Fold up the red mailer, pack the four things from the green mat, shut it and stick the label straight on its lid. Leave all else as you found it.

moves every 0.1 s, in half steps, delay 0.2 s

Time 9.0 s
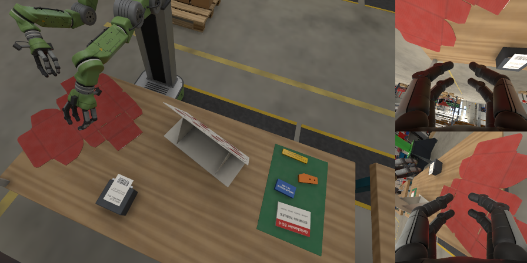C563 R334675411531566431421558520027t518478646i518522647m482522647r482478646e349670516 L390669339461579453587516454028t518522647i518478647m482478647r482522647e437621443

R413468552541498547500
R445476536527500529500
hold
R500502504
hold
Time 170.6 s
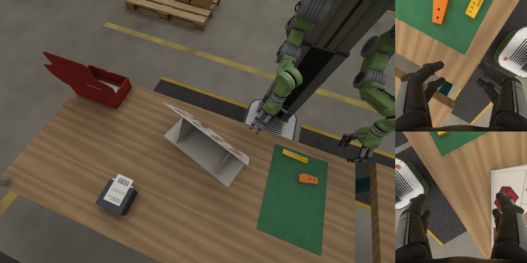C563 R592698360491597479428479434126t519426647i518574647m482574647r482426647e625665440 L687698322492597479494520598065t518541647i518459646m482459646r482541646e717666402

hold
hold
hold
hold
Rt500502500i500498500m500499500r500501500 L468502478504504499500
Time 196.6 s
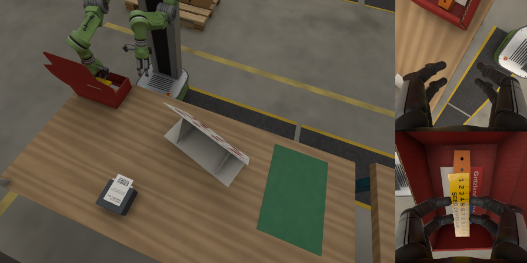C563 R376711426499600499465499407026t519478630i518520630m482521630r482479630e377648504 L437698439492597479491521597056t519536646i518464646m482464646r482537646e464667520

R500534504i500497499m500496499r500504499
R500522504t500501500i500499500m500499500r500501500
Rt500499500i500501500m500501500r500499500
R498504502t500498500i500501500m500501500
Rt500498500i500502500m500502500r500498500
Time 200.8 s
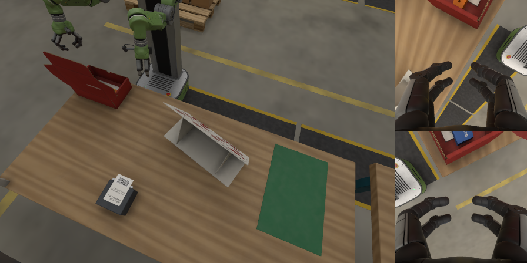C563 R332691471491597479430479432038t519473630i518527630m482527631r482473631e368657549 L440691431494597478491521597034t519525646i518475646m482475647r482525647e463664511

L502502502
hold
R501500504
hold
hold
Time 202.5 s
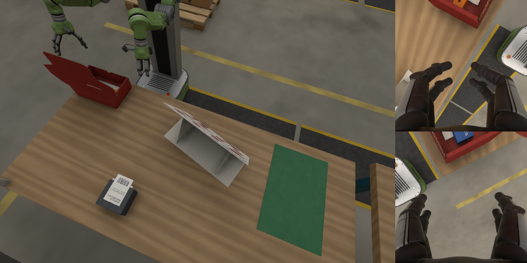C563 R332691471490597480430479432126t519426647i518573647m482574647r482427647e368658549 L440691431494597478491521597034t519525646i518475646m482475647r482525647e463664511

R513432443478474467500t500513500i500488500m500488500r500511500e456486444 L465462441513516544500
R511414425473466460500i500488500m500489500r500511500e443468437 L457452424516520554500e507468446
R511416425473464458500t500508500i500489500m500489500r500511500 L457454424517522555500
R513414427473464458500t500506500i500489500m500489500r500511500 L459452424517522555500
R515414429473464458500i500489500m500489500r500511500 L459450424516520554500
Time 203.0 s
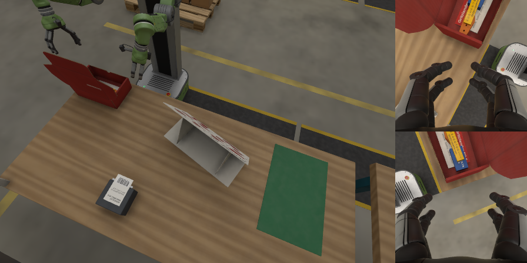C563 R335677458516593467440483422107t519438647i518561647m482563647r482437647e361655541 L432684420464593489497511599034t519525646i518475646m482475647r482525647e464657500

R515414429473464458500t500505500i500489500m500489500r500511500e440444434 L457454420512516548500
R511416429473468460500t500506500i500489500m500489500r500511500e440444432 L456456412508512537500
R503428426478474467500t500508500i500488500m500489500r500511500 L461466411503506523500
R495440427481480473500t500508500i500488500m500489500r500511500 L466474415
R489454426486488482500t500509500i500488500m500488500r500512500 L475484439
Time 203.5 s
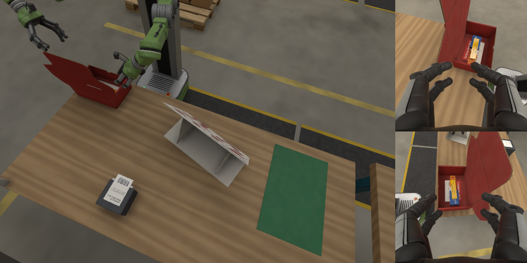C563 R339655439557572460460483410082t519447647i518545647m482547647r482454647e346640525 L419672398431572509512498599034t519525646i518475646m482475647r482525647e467641472

R479466425491494491500t500509500i500488500m500488500r500512500 L487490472
R475474426t500509500i500489500m500488500r500512500 L499496496
R484484454t500510500i500495500m500495500r500506500
R494494483t500512500i500495500m500494500r500506500
Rt500512500
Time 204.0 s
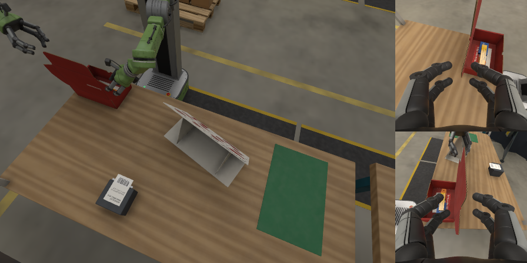C563 R335645419569561462466481408051t519461647i518528647m482530647r482470647e335622508 L415669387430571509512499599034t519525646i518475646m482475647r482525647e465629459

R502500502t500503499i500493499m500492499r500508499
Rt500502500i500499500m500498500r500501500
Rt500503500
Rt500504500r500498500
Rm500501500 L501500506
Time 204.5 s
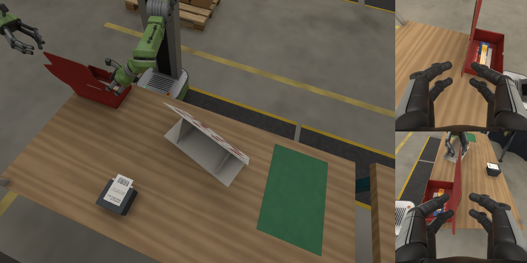C563 R334645418568562461465480408036t519471647i518523647m482524647r482477647e334620506 L415669387430571508511499599034t519525646i518475646m482475647r482525647e465630460

hold
hold
hold
R508508497t500505500i500495500m500494500r500505500e499494496 L489514509t500496500i500504500m500505500r500495500e492518497
R518516488502500500500 L478526511
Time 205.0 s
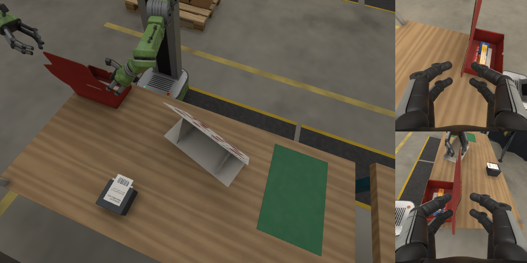C563 R334645418568562460465479408034t519475647i518525647m482525647r482475647e334620506 L415669387430571508511499599034t519525646i518475646m482475647r482525647e465630460

R528524485t500505500r500505500 L474532513502500500500t500496500m500505500r500495500
R536528488500500500500t500505499i500492498m500492498r500508498 L474524511t500499500i500501500m500501500r500499500
R539534493t500501500i500499500m500499500r500501500 L476528515t500495499i500507499m500508498r500493498
R539530495t500502500i500498500m500498500r500502500 L478526513t500499500i500501500m500502500r500498500
R525520497t500504501i500497501m500497501r500503501 L487516510t500496500i500504500m500504500r500496500
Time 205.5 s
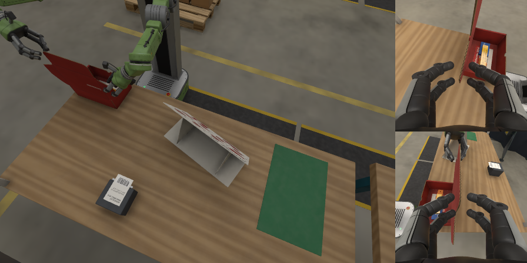C563 R340651414568562461466480408020t519482646i518517646m482517646r482482646e337622505 L409675389430571509511499599027t519521646i518479646m482480647r482520646e462635461

Rt500505500i500496500m500496500 Lt500497501i500503501m500503501r500497501
Rt500505500i500495500m500495500r500505500
Rt500506500i500495500m500495500r500505500 Lt500496500i500504500m500504500r500496500
Rt500505500i500495500m500495500r500506500 Lt500495500i500505500m500505500r500495500
Rt500505500i500495500m500495500r500506500 Lt500495500i500505500m500505500r500495500
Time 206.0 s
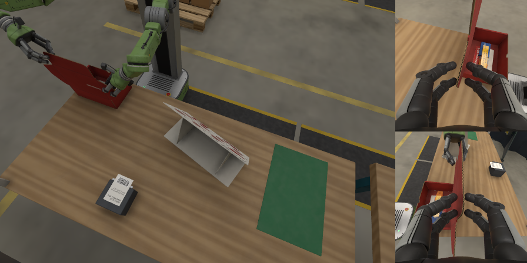C563 R344654413568562461465480408011t519487647i518513647m482513647r482486647e340626504 L407677390430571509511499599016t519516647i518484647m482486647r482515647e461638462

Rt500506500i500499500m500495500r500501500 Lt500495500i500505500m500505500r500495500
Rm500495500r500500499 Lt500495500i500505500m500499500r500495500
Rt500505497i500490495m500492496r500512495 Lt500499500i500505500r500495500
Rt500512492i500476488m500481489r500524488 Lt500501500i500505500m500499499r500495500
Rt500520487i500465479m500471480r500535479 Lt500497499i500502499m500505498r500498499
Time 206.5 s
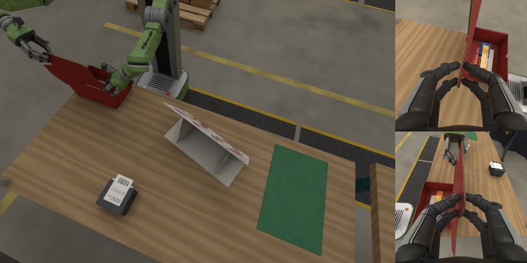C563 R344654413568562461465480408001t519495647i518512647m482506647r482488647e340626504 L407677391430571509512499599003t519510647i518491647m482488647r482508647e461638462

Rt500521486i500465477m500470479r500536477 Lt500487494i500515492m500518492r500486492
Ri500466478r500535478 Lt500478489i500527483m500530484r500474483
Lt500474485i500533477m500535478r500468477
Li500532478r500469478
Lr500469479
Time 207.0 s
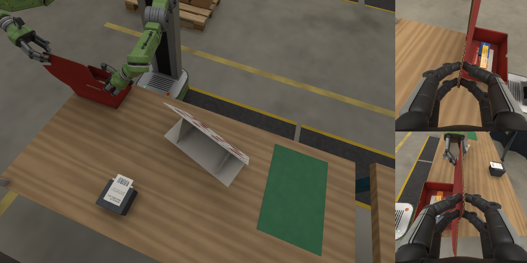C563 R344654413568562461465481408000t519496645i518509646m482504645r482491646e340626504 L407678391430571509512499599000t519508646i518495645m482491646r482504645e461638462

hold
R501500506496500501500
R506504519481500506500e500502500 Le499506496
R510506535464500512500
R513510542454500516500
R513516538451498518500
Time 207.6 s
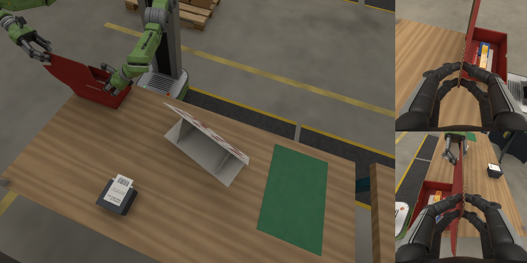C563 R345654414567560456466472410000t519496645i518509646m482504645r482491646e341628507 L407678390430571509512499599000t519507646i518495645m482491646r482503645e461639462

R510520529449498518500t499519488i500465478
R507522525447498520500 Li500530480r500470480
R506526521447498520500
R504528519449498520500
R504532517449498518500
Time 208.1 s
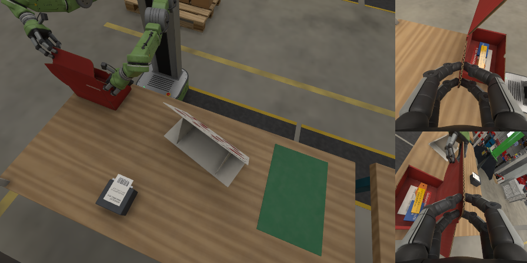C563 R347656421557546431474431433000t518497644i518509646m482504645r482491646e350651525 L407677391430570509512499599000t518508646i518495645m482491646r482503645e461640462

R502534516449498518500
R502536514449498518500
R501538510447500520500
R499538508447500518500
R499538506449498518500
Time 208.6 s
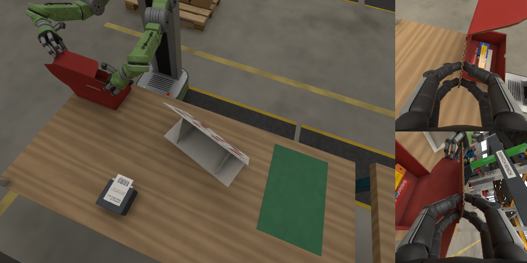C563 R349661424552520417489405471000t518496645i518509646m482504645r482492646e356669538 L407677391430570509512499599000t518508646i518495645m482491646r482504645e461640462

R500538504449498518500
R498538502449500518500
R496538498449500518500
R497536496449500518500t500519488i500466477r500532479
R495536493449500518500
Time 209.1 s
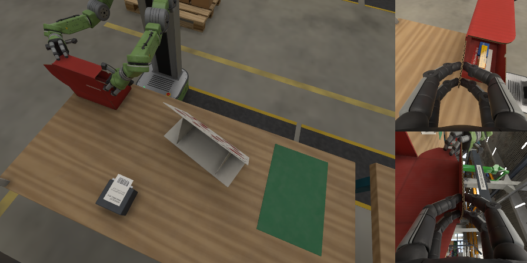C563 R349667424551489415507402517000t518496645i518509646m482505645r482493646e359680543 L407678391430571509512499599000t518508646i518495645m482491646r482504645e461639462

R495536493449500518500
R495528495464500514500
R496518500483500506500
hold
hold
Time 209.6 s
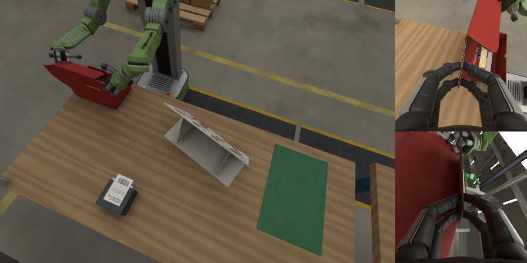C563 R348672422555465424520418553000t519496645i518508646m482505645r482493646e355682535 L407678391430571509512499599000t518508646i518495645m482491646r482504645e461639462

hold
R500508504
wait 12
Rm500468478r500531480
R500508504502500498500
R499500506517500494500 Lt500475484m500534477r500471480
R501490510540500487500
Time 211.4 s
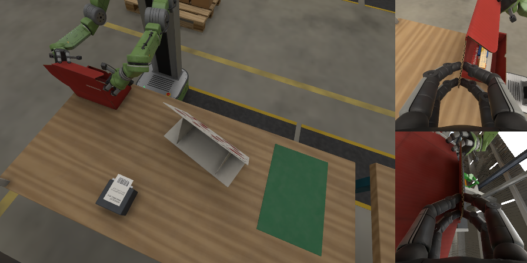C563 R348672423554464424520418554000t519496645i518508646m482505645r482493646e355682535 L407678391430571509512499599000t518508646i518495645m482491646r482504645e461639462

R503482512553500480500
R502480514557500479500
R501480510557500479500
R499478506557500479500
R498478502557500479500
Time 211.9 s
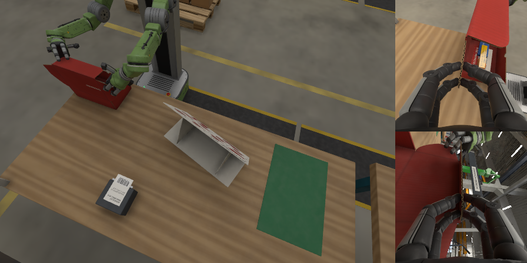C563 R349668424551487415508402520000t519495645i518508645m482505645r482493646e359682542 L407677391430571509512499599000t518508646i518495645m482491645r482504645e461639462

R498478500557500479500
R498478500557500479500
R496478498557500479500t500519490i500471482m500471481r500528483
R496484500540500485500t500509496i500486493m500486493r500514494
R498494502519500492500t500500499i500501500m500499500r500499500
